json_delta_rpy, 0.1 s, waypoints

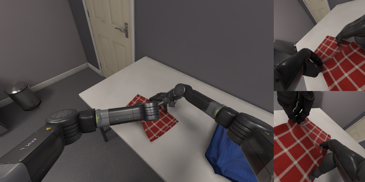R 563 -166 836, -5 5 -100, 58 82 1, 96, tips 15 -12 123, 21 106 124, 4 106 125, -13 107 122, -27 102 104. L 471 -49 888, 3 -6 -100, -87 -49 0, 0, tips 16 -43 122, 21 -57 125, 5 -56 124, -12 -54 122, -28 -55 109. Base. Head -3 45. Camera 74 -6 1486, 71 -4 -71, -5 -100 0

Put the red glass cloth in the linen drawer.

{"right": {"position": {"x": -9.5, "y": -6.0, "z": -1.5}, "rotation": {"roll": -0.5, "pitch": 0.2, "yaw": 0.2}, "thumb": {"thumb_x": 0.0, "thumb_y": 1.0, "thumb_z": 1.0}, "index": {"index_x": 0.0, "index_y": -2.0, "index_z": 1.0}, "middle": {"middle_x": 0.0, "middle_y": -2.3, "middle_z": 0.9}, "ring": {"ring_x": 0.0, "ring_y": -2.0, "ring_z": 0.0}, "little": {"little_x": -1.0, "little_y": 1.0, "little_z": -1.0}}, "left": {"position": {"x": 0.1, "y": 0.1, "z": 0.0}, "thumb": {"thumb_x": 1.3, "thumb_y": -9.0, "thumb_z": -3.5}, "index": {"index_x": -0.8, "index_y": 7.4, "index_z": -2.9}, "middle": {"middle_x": 0.0, "middle_y": 1.5, "middle_z": -0.7}, "ring": {"ring_x": 0.0, "ring_y": 0.1, "ring_z": 0.0}, "little": {"little_x": 0.1, "little_y": -1.6, "little_z": 0.0}}, "base": {"forward": 0.0, "left": 0.2, "turn_left": 0.0}, "head": {"pan": 0.1, "tilt": 0.4}}
